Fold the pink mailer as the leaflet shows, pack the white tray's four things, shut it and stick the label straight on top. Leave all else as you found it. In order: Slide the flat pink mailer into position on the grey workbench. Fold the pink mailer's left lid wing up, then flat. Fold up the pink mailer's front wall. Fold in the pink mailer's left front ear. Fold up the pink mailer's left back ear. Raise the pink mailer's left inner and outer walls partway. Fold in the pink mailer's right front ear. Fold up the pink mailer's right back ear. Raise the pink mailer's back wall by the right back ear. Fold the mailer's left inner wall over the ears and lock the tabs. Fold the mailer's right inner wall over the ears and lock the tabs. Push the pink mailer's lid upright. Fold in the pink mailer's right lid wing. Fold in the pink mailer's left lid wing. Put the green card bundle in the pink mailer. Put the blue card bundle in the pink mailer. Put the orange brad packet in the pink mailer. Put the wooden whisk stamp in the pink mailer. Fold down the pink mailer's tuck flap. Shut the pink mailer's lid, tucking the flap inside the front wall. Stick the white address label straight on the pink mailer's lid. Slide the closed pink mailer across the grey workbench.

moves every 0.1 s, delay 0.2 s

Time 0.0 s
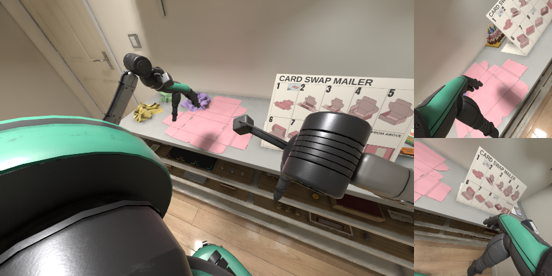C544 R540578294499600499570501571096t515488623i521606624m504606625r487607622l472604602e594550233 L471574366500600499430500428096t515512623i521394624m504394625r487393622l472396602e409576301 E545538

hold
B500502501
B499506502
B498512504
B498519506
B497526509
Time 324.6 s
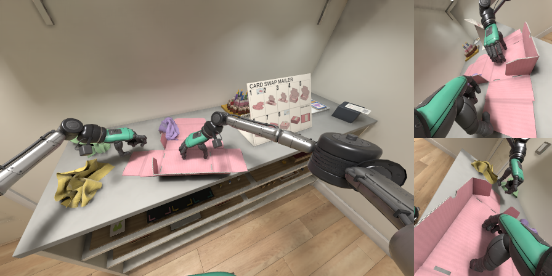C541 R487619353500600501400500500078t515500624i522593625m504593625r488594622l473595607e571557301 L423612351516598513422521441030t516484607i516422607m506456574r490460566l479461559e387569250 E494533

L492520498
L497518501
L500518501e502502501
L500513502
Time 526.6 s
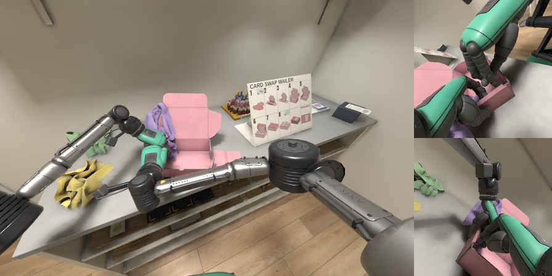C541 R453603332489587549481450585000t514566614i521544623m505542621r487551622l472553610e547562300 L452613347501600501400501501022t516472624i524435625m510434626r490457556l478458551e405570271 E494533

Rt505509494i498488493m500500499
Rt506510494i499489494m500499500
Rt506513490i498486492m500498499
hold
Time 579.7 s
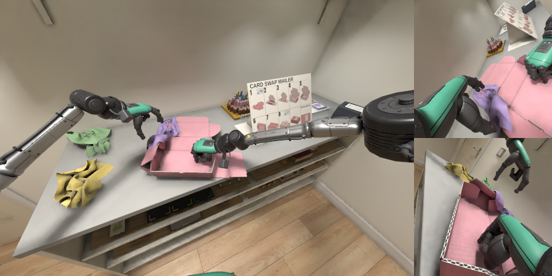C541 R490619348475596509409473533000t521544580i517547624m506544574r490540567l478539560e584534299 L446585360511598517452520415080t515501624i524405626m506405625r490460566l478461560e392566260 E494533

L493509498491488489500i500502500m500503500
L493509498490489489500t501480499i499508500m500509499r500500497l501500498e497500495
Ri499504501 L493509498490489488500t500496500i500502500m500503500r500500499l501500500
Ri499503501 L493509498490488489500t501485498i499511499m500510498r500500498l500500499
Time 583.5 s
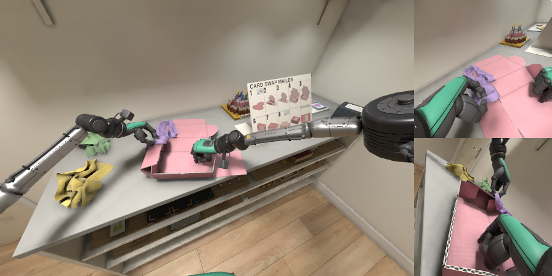C541 R490619348475596509409473533000t521544580i517548624m506544574r490540567l478539560e584534299 L446600356545589498495501400002t518452616i522439622m506431623r490460562l479460556e392573255 E494533

Lt499503503i500504500m500508499l500500498
Lt499507503i500502500m500507499r500499498l500499498
Lt499510504i500500501m500505500l500499500
Ri498510503 Lt499507503r499499501l500500501
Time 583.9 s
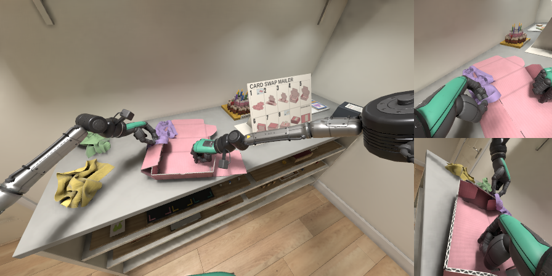C541 R490619348475596509409473533000t521544580i517548624m506544574r490540567l478539560e584534299 L446600356545589498495501400003t517456619i523442623m507433624r490460559l479460553e392573255 E494533

Ll500500502
Li500501500m499506499r500500502
Lt500499500
Ri498511503 Lr500500501l501501501
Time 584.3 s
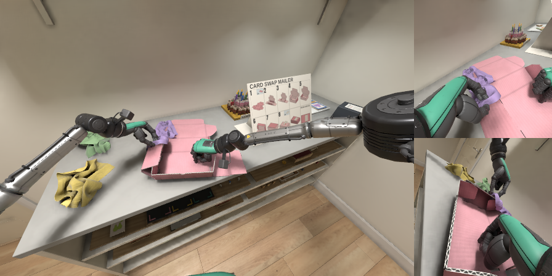C541 R490619348475596509409473533000t521544580i517549625m506544574r490540567l478539560e584534300 L446600356545589499495501400012t516464623i523442624m507433625r490459560l478460555e392573255 E494533

Lr500500501
Ri498510502
Ri498507502 Lm500507499
Ri499506501
hold
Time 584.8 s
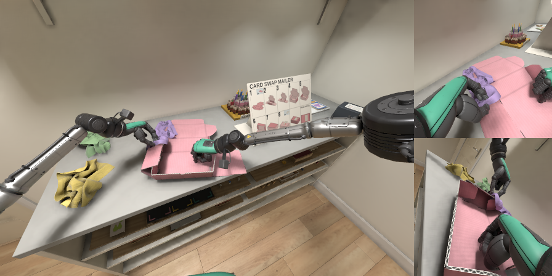C541 R490619348475596509409473533000t521544580i517550625m506544574r490540567l478539560e584534299 L446600356545589499495501400010t516463623i523442624m506433625r490459561l479460556e392573255 E494533

Lt500499500i500501500
Ri499505502
hold
Ri499505502
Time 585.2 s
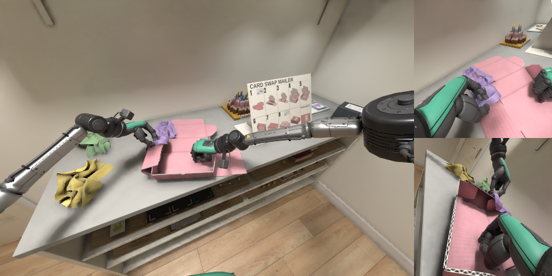C541 R490619348475596509409473533000t521544580i517550625m506544574r490540567l478539560e584534299 L446600356545589499495501400009t516462623i523443624m506434625r490459561l479460556e392573255 E494533

Ri499505501
Ri499504501 L501503499503498500500
Ri499506501 L500501499509495499500
Ri498508502 L499498498512494499500t500499500i500501500m500507499l500500501
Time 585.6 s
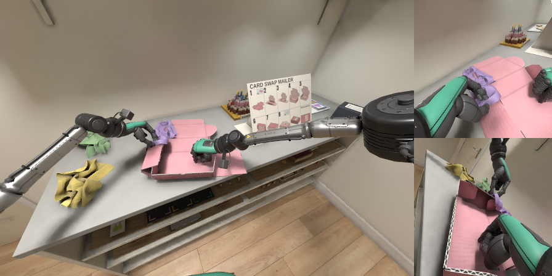C541 R490619348475596509409473533000t521544580i517550625m506544574r490540567l478539560e584534299 L446600356545589499495502400008t516462623i523443624m506434626r490459561l479460556e392573254 E494533

Ri498509502 L499495498512494499500m500506498r500500501
Ri499502500 L499493499509496500500t500497499i500502500m500503499
Ri499500500 L500493501t500496499i500503500m500503499
Ri500498500 L500495502t500495498i500503499m500503499r500500499l500500499
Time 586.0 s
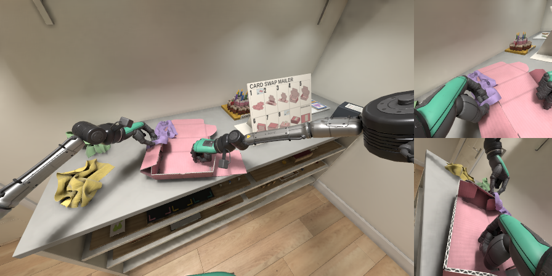C541 R490619348475596509409473533000t521544580i517551625m506544574r490540567l478539560e584534300 L446598356545587518504518402004t516462623i523444624m506441624r490459562l479460556e389575247 E494533

Ri500497499 L500498502t500495498i499503499m500503499
Ri499502501 L500500501t500494498i499503499m500503499r500499498l500499499
Ri500496499 Lt500493498i499504499m500504499l500499499
Ri501495498 Lt501492498
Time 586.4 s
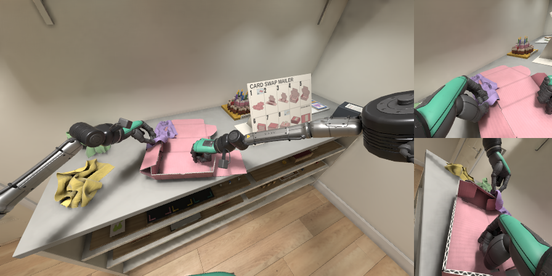C541 R490619348474596509409473533000t521544580i517549624m506544574r490540567l478539560e584534299 L446596356545587519504520402000t516459622i523446624m506443623r490459561l478460556e389574247 E494533

Ri501496498 Lt501490497i499506498m499505499r500500499l501500499
Ri501495498 Lt501489496i499507498m499506498
Ri500498499 Lt501487495i499508497r500500499l500500499
Ri500497499 Lt501486495i499509497m500507497
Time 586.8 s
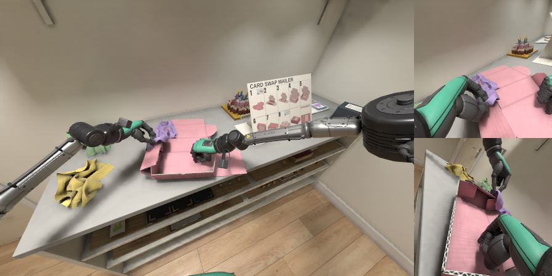C541 R490619348474596510409473533000t521544580i517548624m506544574r490540567l478539560e584534299 L446596356545587519504520402000t516459623i523446625m506444624r490458560l479460554e389574247 E494533

Ri501495498 Lt501484494r499499499l500500499
Lt501483493i498510496m500508496r499499498
Ri501493497 Lt501482492i497511496m499509496l500499499
Lt501481491i497511495m499510495
Ri501492497 Lt502480491i497512495l500499499
Ri501492496 Lt502478490m500511495r500500499
Ri502490496 Li498513495
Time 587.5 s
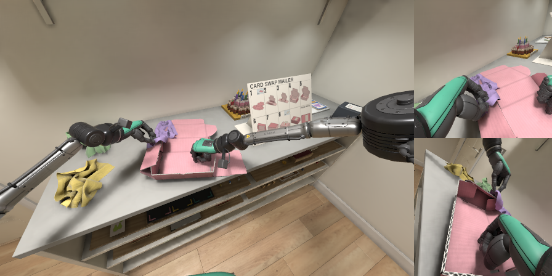C541 R489619348474596510410473533000t521544580i517547624m506544574r490540567l478539560e584534299 L446596356545587519504520402000t516459623i523446625m506445624r490458557l478458552e389574247 E494533

Ri502489495 Lt502477489i498513494m499512494r500499499l501500499
Ri502490496 Lt502476489i497514494r500499499
Ri502489495
Ri502489495
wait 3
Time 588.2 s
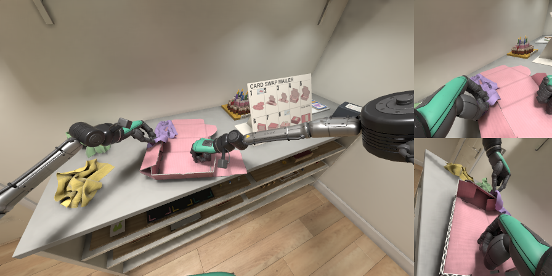C541 R489619348474596510410473533000t521544580i518546624m506544574r490540567l478539560e584534299 L446596356545587519504520402000t517458623i524447625m505447624r490457556l478458551e389574247 E494533

hold
hold
hold
hold
Lr500500499
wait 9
Ri502489495
hold
hold
hold
Ri502488494
hold
Ri502490495
hold
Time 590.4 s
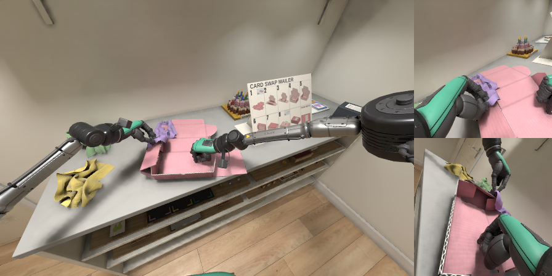C541 R489619348475596510410473533000t521544580i518541622m506544574r490540567l478539560e584534299 L446596356545587519504519402000t517458623i524447625m505447624r490457556l478458551e389574247 E494533

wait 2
Ri501493497
hold
Ri501494497
Ri500494497
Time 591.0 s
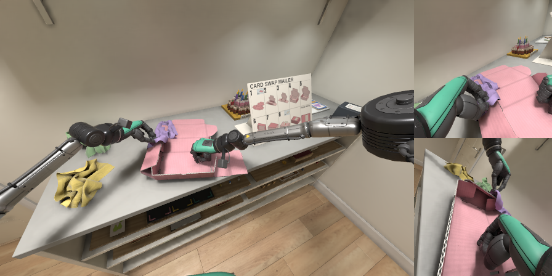C541 R490619348475596510410473533000t521544580i519541622m506544574r490540567l478539560e584534299 L446596356545587519504519402000t517458623i524447625m505447624r490457556l478458551e389574247 E494533

Ri500495497 L500499501500499500500
Ri499497498 L500493508499497502500
Ri498496498 L499486516499494505500
Ri499498499 L497486524499494506500
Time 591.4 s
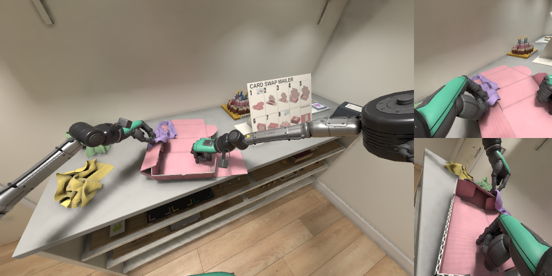C541 R489619348475596509409473533000t521543581i520541622m506544574r490540567l478539560e584534299 L445596356545587520505519402000t517458623i524447625m505447624r490457556l478458551e389574248 E494533

L495490528500495505500
L491495531500497503500m500510495
Ri499500500 L488500533
L487504532
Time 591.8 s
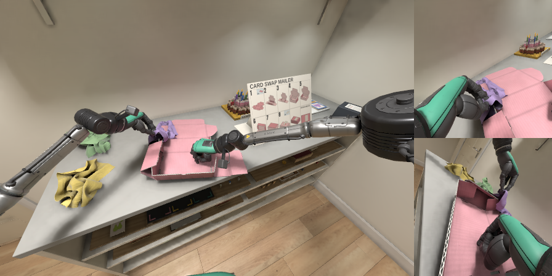C541 R489619348475596509409473533000t521544580i519540622m506544574r490540567l478539560e583534300 L444591366537590522511519402000t517457623i524446625m505447624r490457556l478458551e394573258 E494533

Ri499501500 L488507530
L488510528
Ri498502500 L488512526
Ri498502501 L489514523
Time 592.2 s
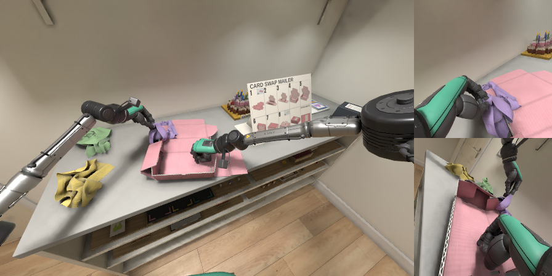C541 R489619348475596509409473533000t521544580i518541622m506544574r490540567l478539560e583534300 L438593379536591522511519402000t517458623i524446625m505448624r490457556l478458551e400571266 E494533

L490512521
L494508514
hold
hold
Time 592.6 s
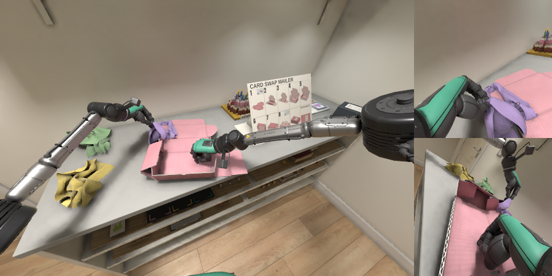C541 R490619348475596509409473533000t521544580i518541622m506544574r490540567l478539560e584534300 L434597387536591522511519402000t517458623i524446625m505448624r490457556l478458551e405570271 E494533

Ri498503501
hold
Ri498504501 L500501502
hold
